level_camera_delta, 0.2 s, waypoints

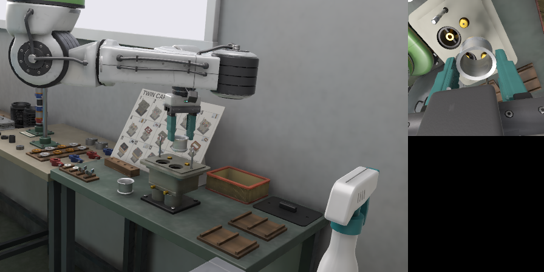R -44 301 1190, 0 100 0, 87 0 49, 51. Base. Camera 1306, 2 24 97, 100 -8 0

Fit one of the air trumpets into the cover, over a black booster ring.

R464517492500500500491 B500500500
